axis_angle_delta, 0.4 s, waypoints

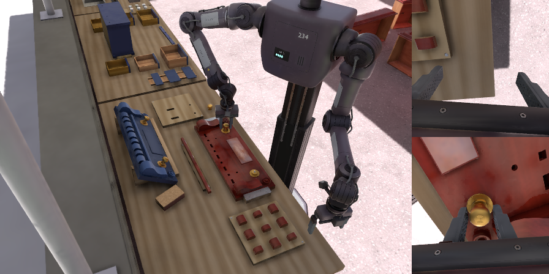R 144 -260 54, 0 0 -100, 66 -75 0, 37. L 416 378 98, 0 0 -100, -77 64 0, 110. Base. Camera 1194 425 1137, -58 -45 -68, -62 79 1

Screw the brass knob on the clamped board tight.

right position: 0.0 0.0 -0.1; rotation: 0.01 0.01 1.00 16.3
left position: 0.0 0.0 0.0; rotation: -0.96 0.28 0.04 0.1
base: 0.0 0.0 0.0
